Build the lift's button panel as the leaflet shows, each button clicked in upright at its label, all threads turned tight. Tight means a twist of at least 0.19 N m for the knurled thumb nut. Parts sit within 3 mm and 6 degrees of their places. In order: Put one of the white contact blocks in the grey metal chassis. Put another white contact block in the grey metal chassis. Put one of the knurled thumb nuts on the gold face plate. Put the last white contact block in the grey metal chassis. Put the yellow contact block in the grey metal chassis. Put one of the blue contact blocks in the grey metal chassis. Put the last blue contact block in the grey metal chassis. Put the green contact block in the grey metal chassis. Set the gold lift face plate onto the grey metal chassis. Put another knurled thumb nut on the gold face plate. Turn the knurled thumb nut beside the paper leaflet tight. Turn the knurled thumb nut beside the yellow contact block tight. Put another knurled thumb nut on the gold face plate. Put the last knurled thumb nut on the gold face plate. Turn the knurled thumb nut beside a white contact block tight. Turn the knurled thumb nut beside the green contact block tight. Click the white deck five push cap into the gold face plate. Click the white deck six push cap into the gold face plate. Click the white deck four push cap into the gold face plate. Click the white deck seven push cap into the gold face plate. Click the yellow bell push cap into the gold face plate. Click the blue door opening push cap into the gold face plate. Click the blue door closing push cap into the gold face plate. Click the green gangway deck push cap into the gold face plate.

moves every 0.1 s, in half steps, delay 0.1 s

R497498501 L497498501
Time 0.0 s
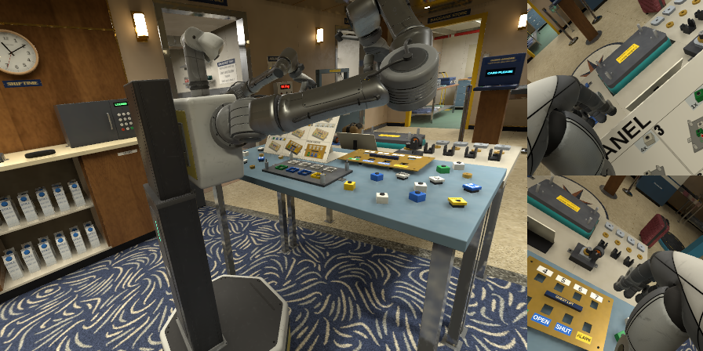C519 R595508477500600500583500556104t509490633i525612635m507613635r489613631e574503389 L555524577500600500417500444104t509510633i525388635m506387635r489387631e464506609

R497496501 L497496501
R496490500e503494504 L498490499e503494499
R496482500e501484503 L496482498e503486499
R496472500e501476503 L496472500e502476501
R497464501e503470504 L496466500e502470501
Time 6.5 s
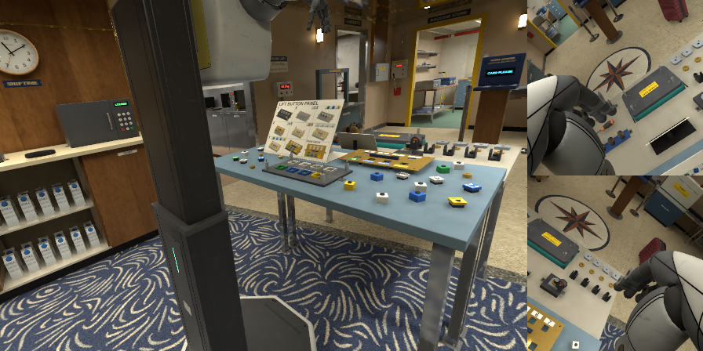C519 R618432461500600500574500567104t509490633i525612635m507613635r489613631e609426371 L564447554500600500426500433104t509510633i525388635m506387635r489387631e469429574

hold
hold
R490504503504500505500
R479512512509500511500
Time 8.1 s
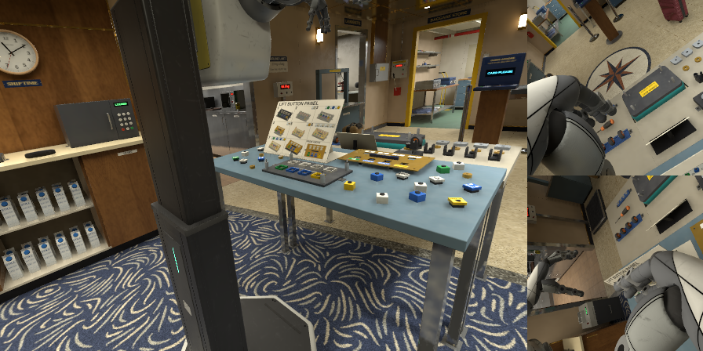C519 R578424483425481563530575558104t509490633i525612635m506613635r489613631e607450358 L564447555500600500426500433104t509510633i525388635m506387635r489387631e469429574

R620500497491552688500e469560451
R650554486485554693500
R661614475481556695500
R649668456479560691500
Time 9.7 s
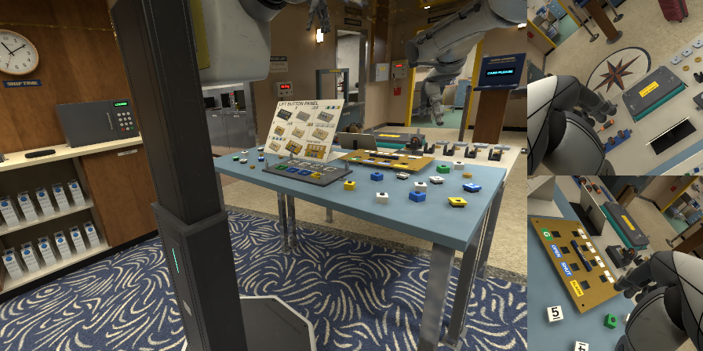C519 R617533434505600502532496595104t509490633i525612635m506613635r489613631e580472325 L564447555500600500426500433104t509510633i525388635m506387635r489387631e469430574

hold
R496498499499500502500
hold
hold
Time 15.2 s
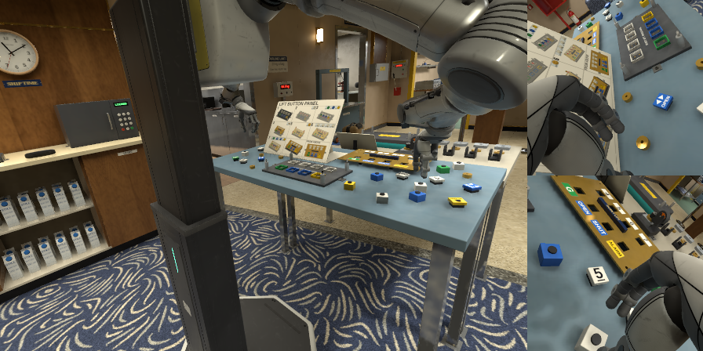C519 R614571433500600500536500593043t514521634i525581635m507580635r489543571e572498331 L474555589500600499417501556043t514479634i526419635m506419635r489457571e391461565

L466572510502514501500e520548500
L485544504502508501500
L494518501
hold
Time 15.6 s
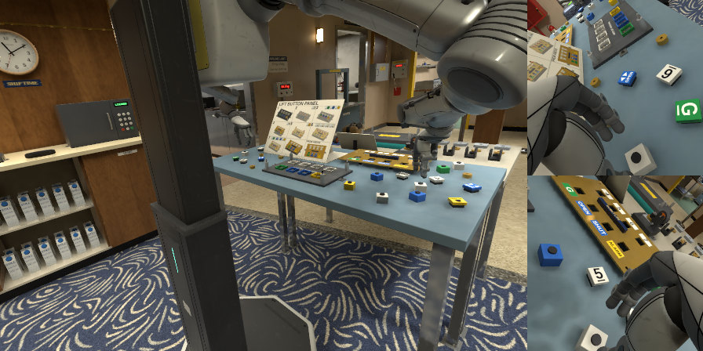C519 R614571433500600500536500593043t514521634i525581635m507580635r489543571e572498331 L466571592501600499424501566043t514479634i526419635m506419635r489457571e394471565

hold
hold
hold
L500498497
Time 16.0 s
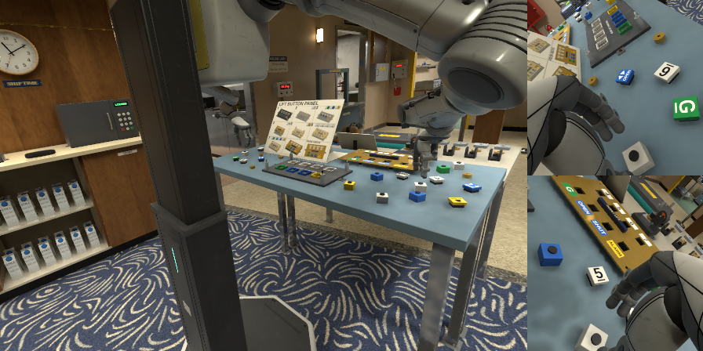C519 R614571433500600500536500593043t514521634i525581635m507580635r489543571e572498331 L465571592500600500425500566043t514479634i526419635m506419635r489457571e394471565

R502500497 L500496497
hold
hold
hold
R497522498 L499522492
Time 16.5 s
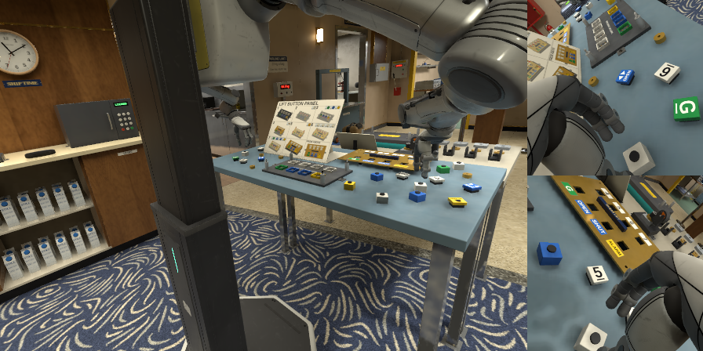C519 R615571433500600500536500593043t514521634i525581635m507580635r489543571e572498331 L465571592500600500425500566043t514479634i526419635m506419635r489457571e394471565

R495546494t500501500i500499500m500499500 L498546486t500499500i500502500m500502500
R495552497t501505500i500495500m500495500 L499554487t501495500i500506500m500505500
R497544498t501508500i500492500m500492500 L499542494t501492500i500509500m500508500
R498524499t502510500i500490500m500490500 L500524497t502490500i500510500m500510500
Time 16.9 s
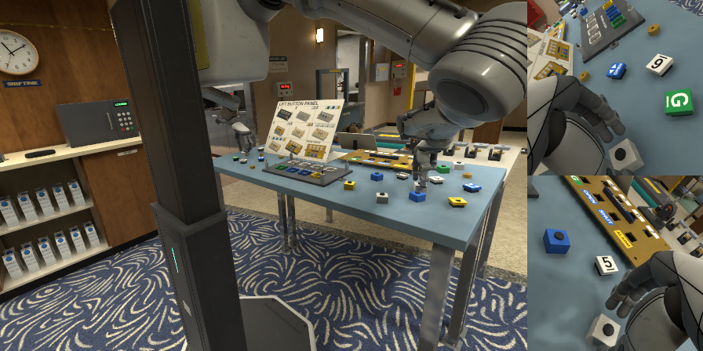C519 R614579432500600500536500593037t514524634i525578635m507577635r489543571e570501333 L465579590500600499425500566036t514476634i526423636m506423635r489457571e396476564

Rt502510500i500490500m500495500 Lt501491500i500506500
Rt500498500i500498500m499500500 Lt500501500i500501500m501500500
Rt500506498i499498498m499496498r500500499 Lt500493498i499504498m500503498r500500499
Rt501514496i499494498m499492497r500500497 Lt501484495i499508497m500507496r500500497
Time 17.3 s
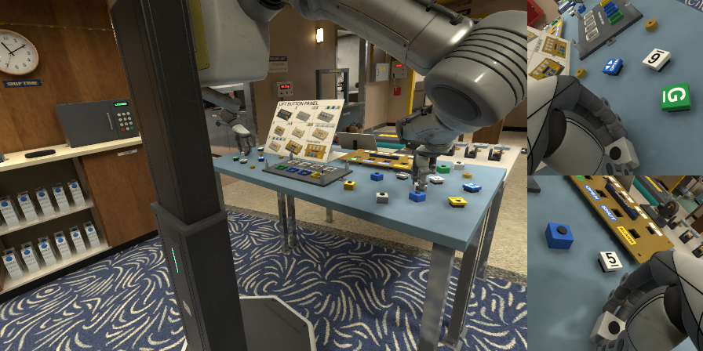C519 R614581432500600500536500593027t515528634i526571635m507572635r489543571e569503334 L465581590500600500425500566027t515472634i526429636m507428635r489457571e396479564

R500496500t502521494i499491498m500490497 L500496500t502479493i499510497m499510496
R498474499t502520494i499491498m500491497r500500497 L500474500t502480494r500500497
R497448500t502520494i499489497m500490496r500500497 L501448496t502480494i498511497r500500497
R483422513500492500500t501520494r500500497 L513422482t502480494m500510497r500500497e483440510
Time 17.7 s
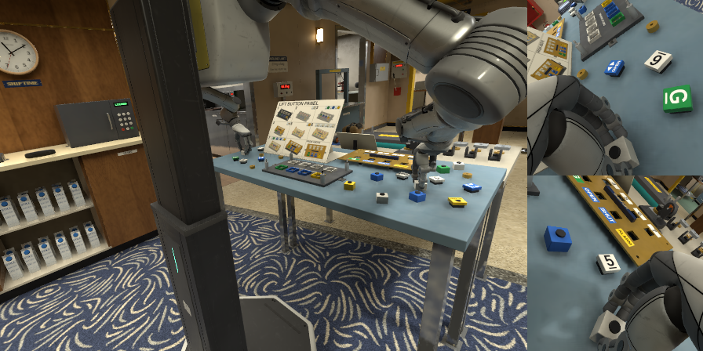C519 R614578432500600500536500593025t515530633i526571635m507571635r489543568e569503333 L465578590500600500425500566025t515470634i526429635m506428635r489457568e396478564

R465410532502480501500t501520494r500501497 L527412465t502480494r500499497e484438508
R443422555500468500500t501520494i498490497r500501497 L551422446500502500500t501480494r500499497e496452509
R426446573500458500500t502520494r500501497 L568444426500504500500t501480494r500499497
R414468586500452500500t502520494r500501497 L582466413500506500500t501480494r500499497
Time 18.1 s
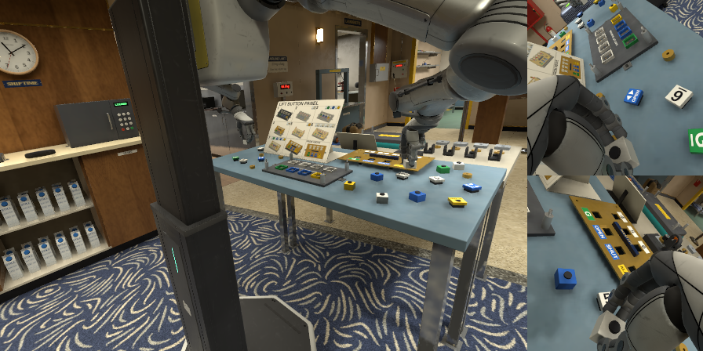C519 R606563440501600500521500598025t515530634i526571635m507571635r489544564e576494333 L473563582500600501425500566025t515470634i525430635m507429635r489456564e392466565

R412482589502450501500t502520494 L582482409t501480494
R409492590500448503500t502520494r500501498 L583492407498504499500t501480494r500499498
R407496589500448503500t502520494r500502499 L583496407498504499500t501480494r500498499
R406498590502448501500t502520494m499490497r500501499 L583498407498506499500t501480494r500499499
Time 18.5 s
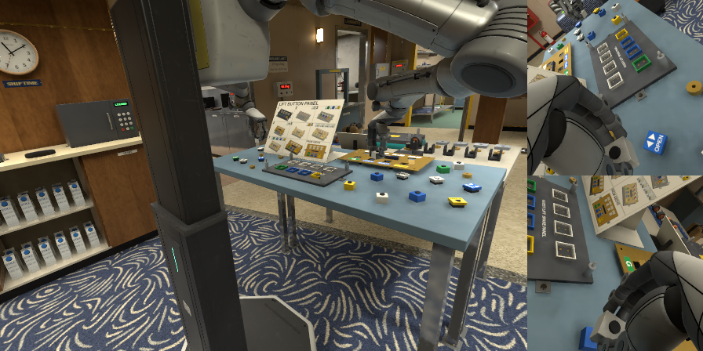C519 R588560459501600500485500599025t515530634i525571635m507571635r489546561e585496346 L490559564499600500427499569025t515470634i525430635m507429635r489454561e397468567

R406502590502448501500t502520494e530536610 L585498408t501480494e557548509
R408508591500448500500t501520494 L583500407500504497500t501480494e561552507
R410518588499450502500t501520494 L583502407501504498500t501480494
R420538578502456501500t501520494 L582510409501506498500t501480494
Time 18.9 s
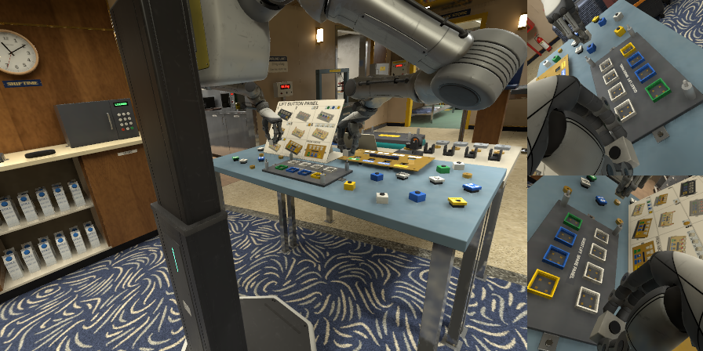C519 R570561478501600500451501587025t515530634i525571635m507570635r489547560e591503367 L507560545500600500430500571025t515470634i525430635m507429635r489453560e408477569

R433556563502464501500t501520494 L580520412t501480494
R457562536502478501500t501520494 L571540421498504499500t501480494
R481554513502490501500t501520494 L555558433t501480494
R494534501t501520494 L533562457501502498500t501480494
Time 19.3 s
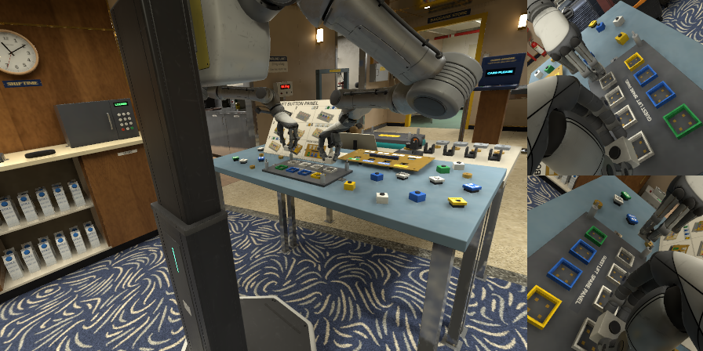C519 R558572489500600500433500574025t515530634i525571635m507570635r489547560e591509386 L523566528499600500432500573025t515470634i525430635m507429635r489453560e424492567

Rt501520494 L515552479t501480494
Rt501520494 L502532494t501480494
Rt501520494 Lt501480494
Rt501520494 Lt501480494
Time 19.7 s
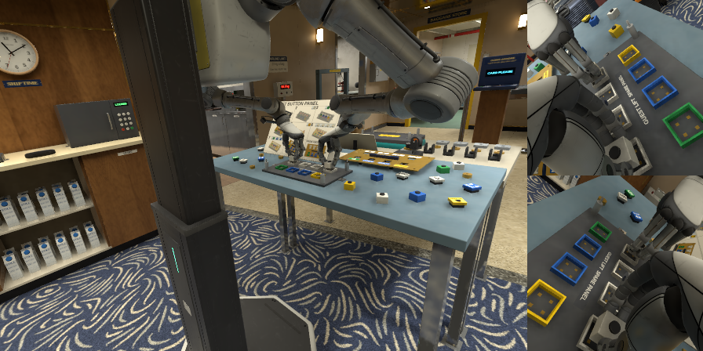C519 R558575489500600500433500574025t515530634i525571635m507570635r489547560e590511387 L526575524500600500433499574025t515470634i525430635m507429635r489453560e429501562

Rt501520494 Lt501480494
Rt501520494 Lt501480494i499510497
R501502496t501520494 L498500496500494500500t501480494
R502506494t501515496i499492498m500492497 L497504493498490499500t501485496i499508498m499507497
R500510493500498500500t500505499i500497499m500497499 L499510492498492499500t500495499i500503499m500503499
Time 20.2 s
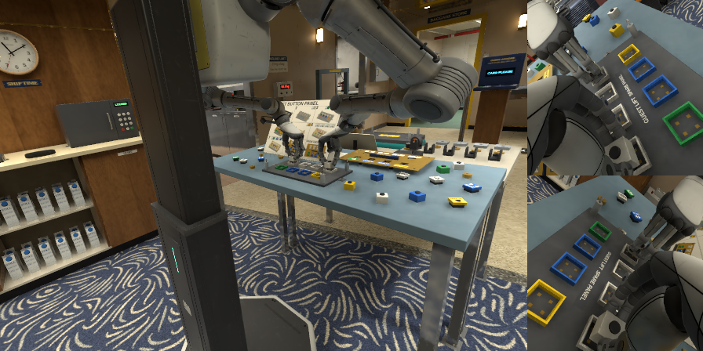C519 R558576489500600500433500574025t515530634i525571635m507570635r489547560e590511387 L526575524500600501431499573025t515470634i526430635m507429635r489453560e429501562

R498512496t500499500i500501500m500501500 L499514494500496500500t500501500i499500500m501500500
R498512499 L498514499i500499500m500499500
R500512500i500501500m500501500 L499510502i500499500m500499500
Rt500500499i500501500m500501500 L498506499t500500499i500499500m500499500
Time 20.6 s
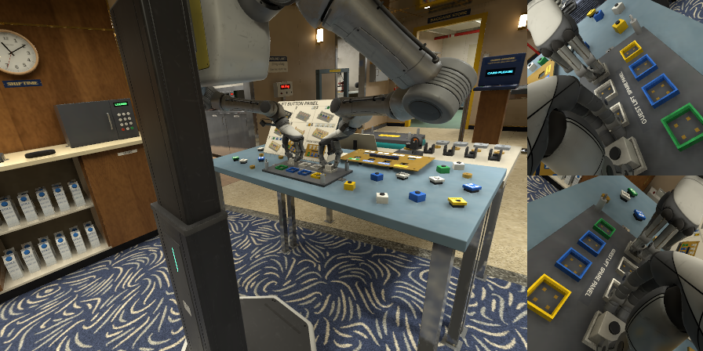C519 R559579489500600500432500573028t515527634i525572635m507572636r489547560e589512387 L526578523500600500429500570028t515472634i525428635m507427635r489453560e428504560

Rt500498500i500503500m500503500 Lt500502500i500497500m500497500
Rt499494500i500506500m500507500r500499503 Lt499505500i500494500m500495500r500501503
R500494497m500505500r500499505 L498494499m500495500r500501505
R498474499t500498501r500499506 L498472499r500501506
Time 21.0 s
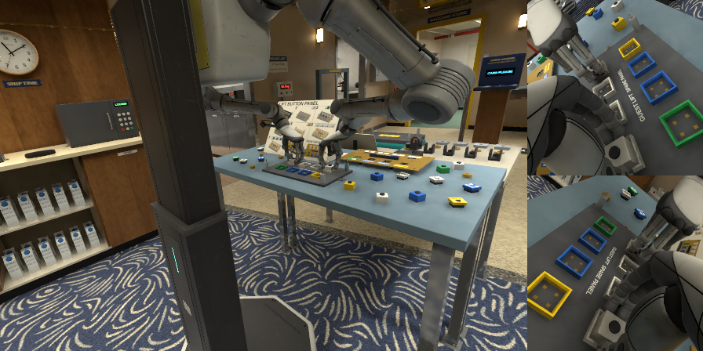C519 R559579489500600500432500573037t514524634i526577635m507577636r489546562e589512387 L526579523500600500429500570036t514476634i526424635m507423635r489454562e428504560

R499452494r500499506 L497446505500498500500r500501506
R506434470500494500500r500499505 L479430529500484500500r500501505
R516430440500488500500t500499500i500501500m500501500r500499504 L458430559500470500500t500499500r500501504
R527446411500482500500t500498500i500502500m500502500 L438450586500456500500
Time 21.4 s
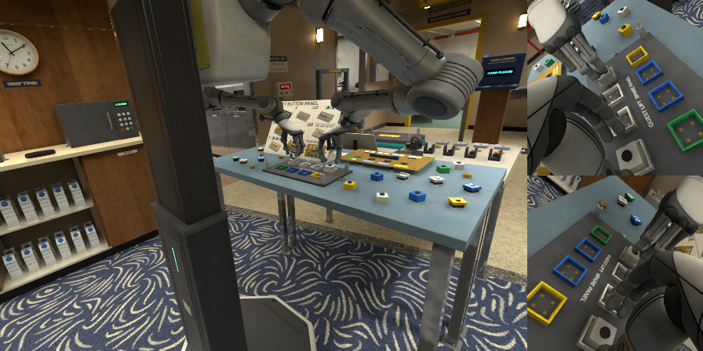C519 R560569485500600500430500572039t514523634i526579635m507578636r489544569e594505382 L524568528500600500424500565039t514477634i526422635m507421635r489456569e420497563

R532468390499478502500 L428472601500448500500
R536486381497476500500 L422490609500444500500
R537492379497476500500 L423496612500442500500
R537498379499476502500 L423502612500442500500
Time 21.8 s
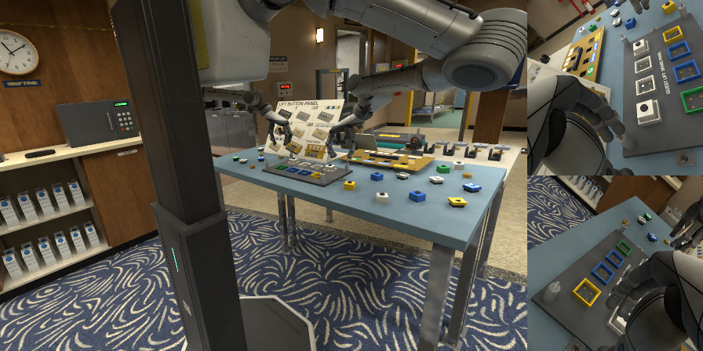C519 R565563466501600501422500562043t514521634i526580635m507580636r489544571e598494368 L512563546500600500408500538038t514476634i526422635m507421635r489456571e404490562

R537500379499476502500 L423506612502444501500r500500501
R538502377497476500500r500500501 L425516609502446501500
R537506379497476500500 L432524599503448500500
R536516381497476500500 L447534575503460500500
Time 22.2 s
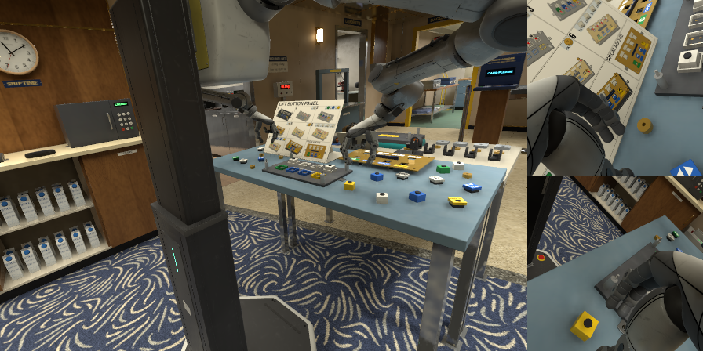C519 R574563439500600500411500546043t514521634i526580635m507580636r489544571e597476349 L495565571500600499400500495038t514476634i526422635m507421635r489456571e387486555

R532524393497478500500 L465540546502476501500
R525532420499484502500 L485530521502488501500
R515536452499490502500 L495512507
R506526477
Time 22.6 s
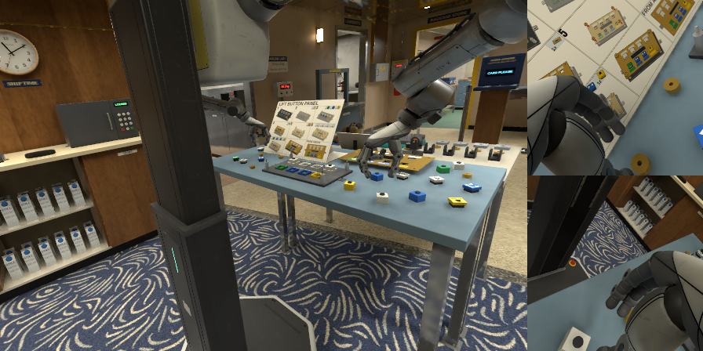C519 R579567421500600500406500535043t514521634i526580635m507580636r489544572e595471343 L489571580500600499402500479038t514476634i526422635m507421635r489456572e386490552

R501510491498498499500
R500500497
hold
hold
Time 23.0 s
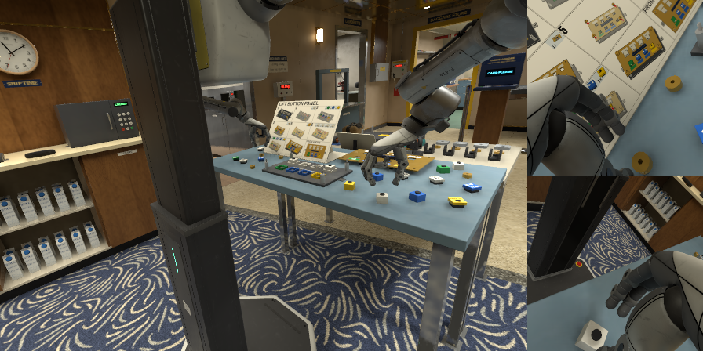C519 R580571418500600500405500532043t514521634i526580635m507580636r489544572e595472342 L489571580500600500402500479038t514476634i526422635m507421635r489456572e385490552

hold
R498524499 L501526496
R496548499t500503500i500498500m500497500 L505552493i500501500m500502500
R494556498501500498500t501506500i500495500m500494500 L503562492t501496500i500505500m500505500
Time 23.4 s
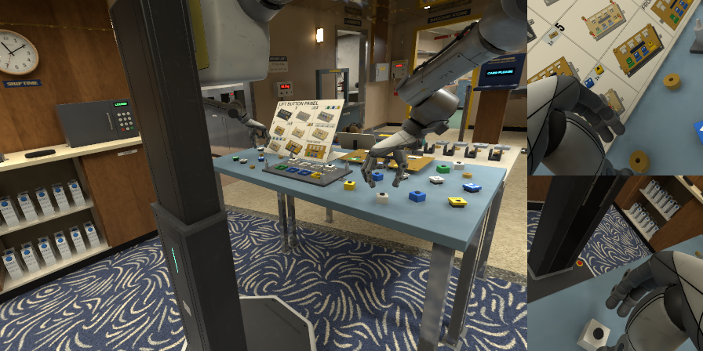C519 R580574418500600499405500533043t514521634i526580635m507580636r489544572e595473343 L489575580500600500402500479038t514476634i526422635m507421635r489456572e386491551

R498544499501500498500t501509500i500492500m500491500 L502550497t501493500i500508500m500508500
R498524499t502510500i500490500m500490500 L498530499t502490501i500510500m500510500
Rt501505500i500495500m500494500 Lt501491501i500510500m500511500
Rt500501499i500499500m500498499 Lt500499500i500502500m500502500
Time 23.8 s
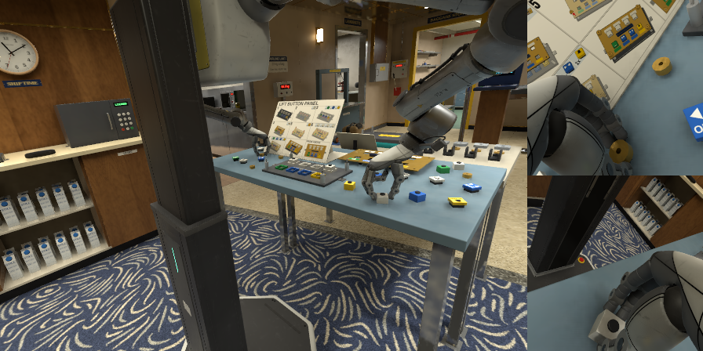C519 R580582419500600500405500533027t515529635i526572636m507571637r489544572e593480345 L490583579500600500402500479020t515468635i526432636m507432636r489456572e389498549

Rt501510497i499496498m500495497r500500498 Lt500492497i499504498m499503498r500500498
Rt502519494i499493497m499492496r500500497 Lt502483494i498507497m499506496r500500497
R498500499t502523493i499490497m499490496r500500497 Lt502480493i498509497m499509496r500500497
Rt502522493r500500497 Lt502480494i499511497m500510497r500500497
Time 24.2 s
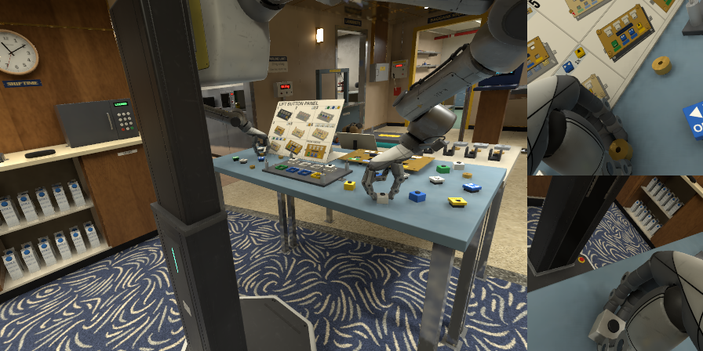C519 R580582418500600500405500533025t515530634i526572635m507571635r489544569e593480345 L490584579500600500402500479018t516467634i525432635m506433635r489456569e389498549

Rt502521494m500489496r500500497 Lt501481494r500500497
Rt502521494r500500497 Lt501482494m500509496r500500497
Rt502521494r500501497 Lt501481494r500499497
Rt502521494r500501497 Lt501481494r500499497
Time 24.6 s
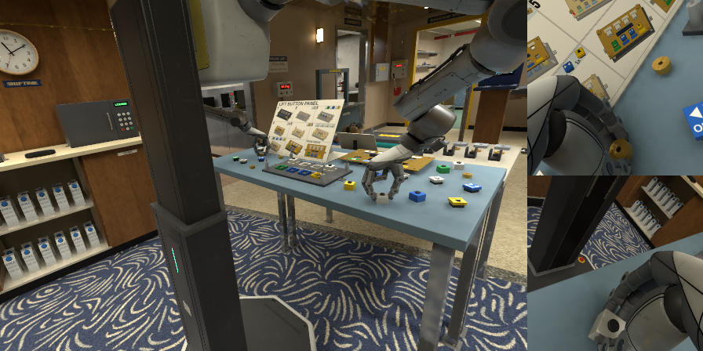C519 R579582418500600500405500533025t515530634i526571635m507571635r489544565e593480345 L490584579500600500402500479017t516467634i526433635m507433635r489456565e389498549

Rt502521494r500501497 Lt501481494r500499497
R498484499t502521494r500501497 Lt500487496i498507498m500506498r500499497
R498458499t502521494 Lt500487496
R492430514500502500500t502521494r500501498 Lt500487497r500499498
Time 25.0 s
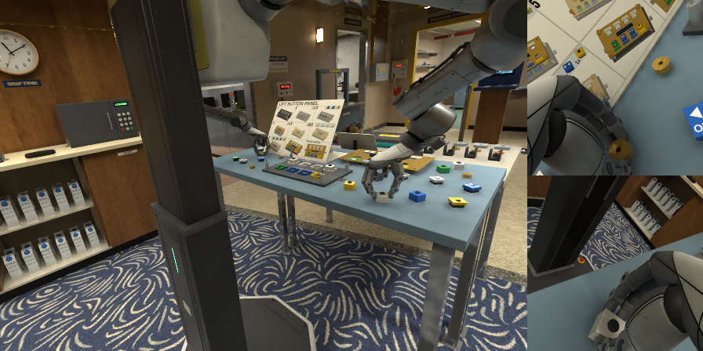C519 R579580418500600500405500533025t515530634i526571635m507571635r489546561e593479344 L490584579500600500402500479017t516467634i526433635m507433635r489454561e389498549

R485408538500508500500t502521494 Lt500487496
R472412571500512500500t502521494 Lt500487496
R459434599500516500500t502521494 Lt500486496
R451462617502520501500t502521494 Lt500486496i499508497
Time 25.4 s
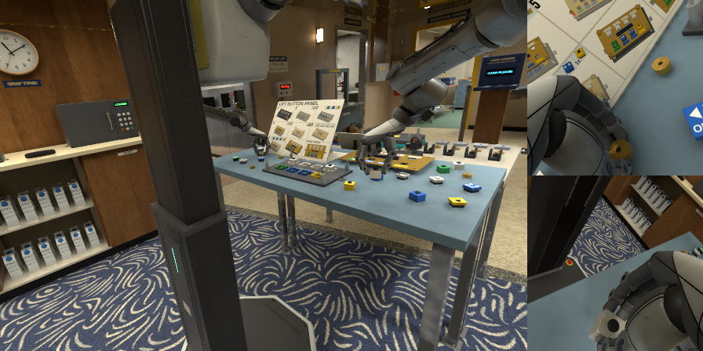C519 R574562432501600499408501540025t515530634i526571635m507571635r489546560e597474347 L490583579500600500402500479018t516467634i526433635m507433635r489454560e389498549

R451482624502522501500t502521494 Lt500486495
R451492624502522501500t502521494 L500498497t500485495m499507497
R448498625502522501500t502521494 Lt500485496i498508498
R447498626503524500500t502521494 Lt500485496
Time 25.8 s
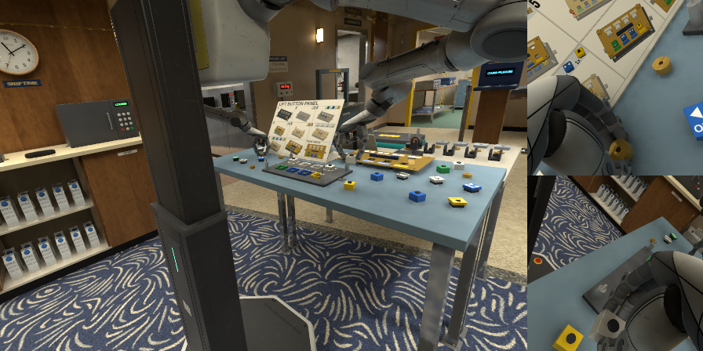C519 R565560457500600499415500553025t515530634i526571635m507571635r489546560e599488363 L490584579500600500402500479018t516467634i526433635m507433635r489454560e389498549

R447500627503524500500t502521494 Lt500484495i498509497
R448504625503522500500t502521494 Lt500484495m500508497
R451512624501522498500t502521494 Lt500483495i499510497
R452528618501522498500t502521494 Lt500483495
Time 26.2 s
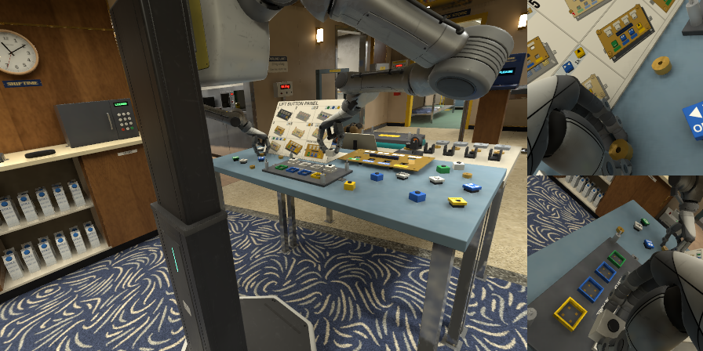C519 R556560480500600499424500565025t515530634i526571635m507571635r489546560e597500379 L490584579500600500402500479017t516467634i525433635m507434635r489454560e389498548

R456550606503520500500t502521494 Lt500482494
R467564577503514500500t502521494 Lt500482495
R481566540503508500500t502521494 Lt500482495
R493552513t502521494 Lt500482495
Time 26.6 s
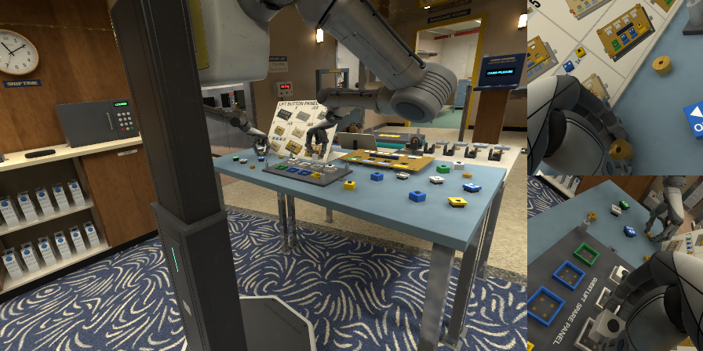C519 R548570500500600499432501573025t515530634i526571635m507571635r489546560e588512398 L490584580500600500402500479017t516467634i526433635m507434635r489454560e389498548

R500528497t502521494 Lt500482494
Rt502521494 Lt500482494
Rt502521494 Lt500483494
Rt502521494 Lt500483495
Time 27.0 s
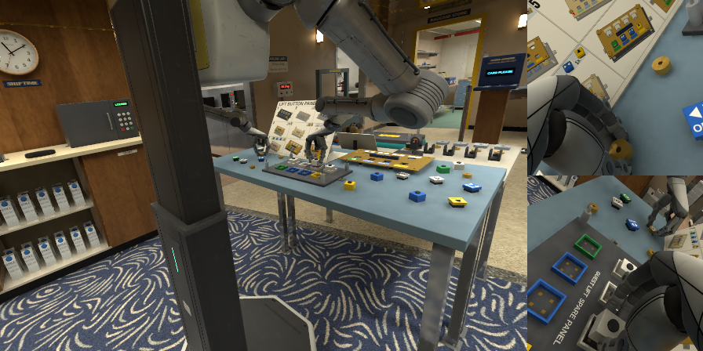C519 R548575501500600500433500574025t515530634i526571635m507571635r489546560e585516399 L490584579500600500402500479017t516467634i526433635m507433635r489454560e389498548

Rt502521494 Lt500483495
Rt502521494 Lt500483495
Rt502521494 Lt500482495
Rt502521494 L500498497t500482495
Rt502521493 Lt500482494
Rt502521493 Lt500482494
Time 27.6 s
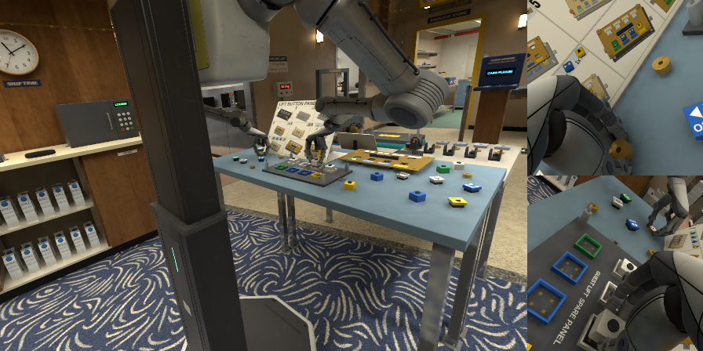C519 R548575501500600500433500574025t515530634i526571635m507571635r489546560e585516399 L490584579500600500402500479017t516467634i526433635m507433635r489454560e389498548

Rt502521494 Lt500482494
R500500497t502521494 Lt499483495
R502502497500498500500t502521494 Lt499483495
R503506495t501516495i499493498m499492497 Lt499483494
R502510497500498500500t500505499i500498500m500497499 Lt499483494
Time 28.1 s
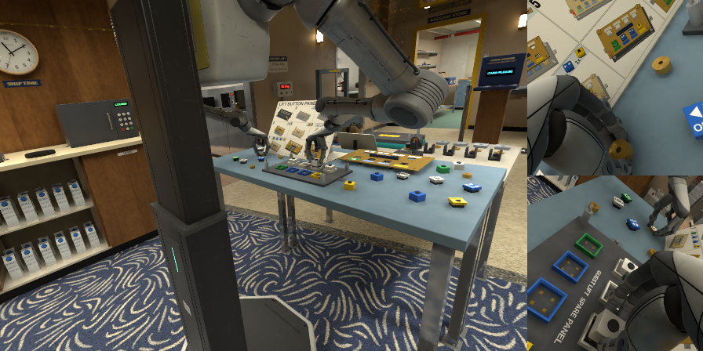C519 R548576501500600500432500573025t515530634i526571635m507571635r489546560e585516399 L490584579500600500402500479017t516467634i526433635m507433635r489454560e389498549

R501514498t500499500i500501500m500501500 Lt499483494
R501512498 Lt499483495
R500510497i500501500m500501500 Lt499483495
Rt500500499i500501500m500501500 Lt499483495
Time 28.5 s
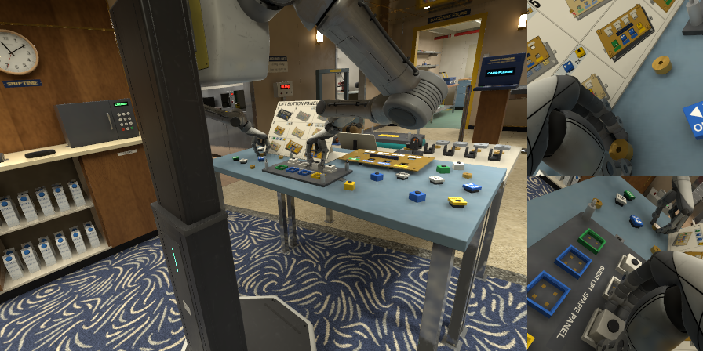C519 R548579501500600500432500573028t515528634i526573635m507572635r489546560e585516400 L490584579500600500402500479017t516467634i526433635m507434635r489454560e389498548

Rt500498500i500503500m500503500 Lt499482495
Rt499494500i500506500m500508500r500499503 Lt499482495
R500498497t499494500m500509500r500499506 Lt499482495
R500476497t499497500i500502500m500504500r500499506 Lt499482494
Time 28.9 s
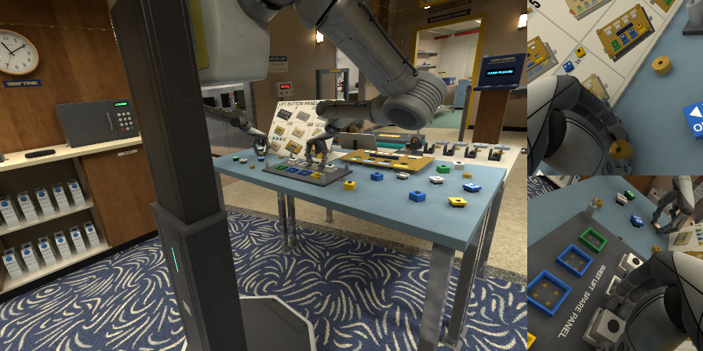C519 R548579501500600500432500573037t514524634i526578635m507578635r489546562e585516399 L490584579500600500402500479017t516467634i526433635m507434635r489454560e389498548

R505450496r500499506 Lt499482494
R531432490500508500500i499500500m500498500r500499505 Lt499482494
R560430484500516500500t500499500i499502500m500501500r500499504 Lt499483494
R592446477500526500500 Lt499483494
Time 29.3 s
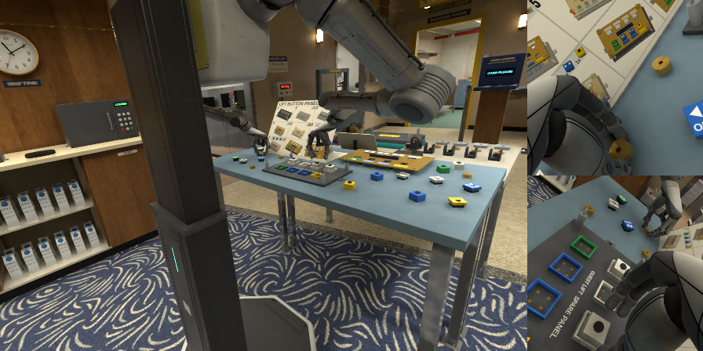C519 R552569500500600500434500575040t514522634i526579635m507579635r489544570e588513398 L490584579500600500402500479017t516467634i526433635m507434635r489454560e389498549

R611468471500530500500 Lt499483495
R622488467500534500500t500499500 Lt499483495
R624494468500534500500 Lt499483495
R623498469500534500500 Lt499482495
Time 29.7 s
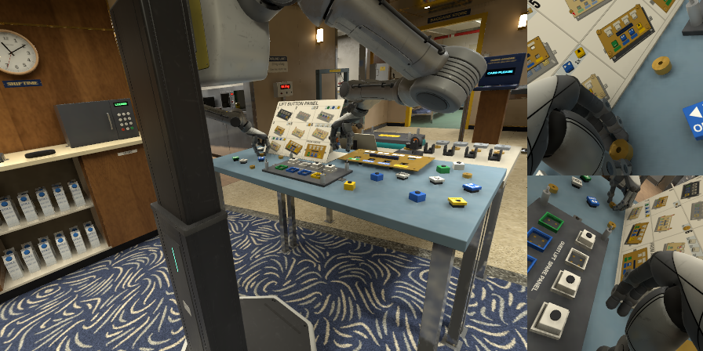C519 R575563494500600500452500588043t514521634i525581635m507581635r489544571e593506388 L490584579500600500402500479017t516467634i526433635m507434635r489454560e389498548

R623498470501534498500 Lt499482495
R623500470500534497500 Lt499482494
R623498470498534499500 Lt498482494
R623498470500534500500 Lt498483494
